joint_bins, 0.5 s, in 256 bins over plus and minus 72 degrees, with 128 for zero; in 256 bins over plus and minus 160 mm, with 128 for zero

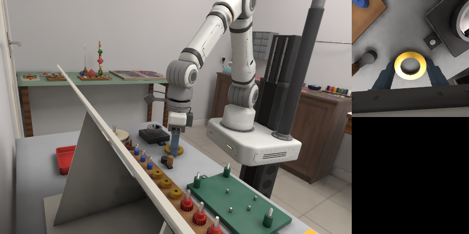R joints -31 25 109 0 46 53, 489 253 15, 0 0 -100, -38 -92 0, 57. Torso joints 353. Camera 738 821 323, -38 -87 -32, -93 36 10

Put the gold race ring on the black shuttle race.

129 122 125 128 138 124 110 128
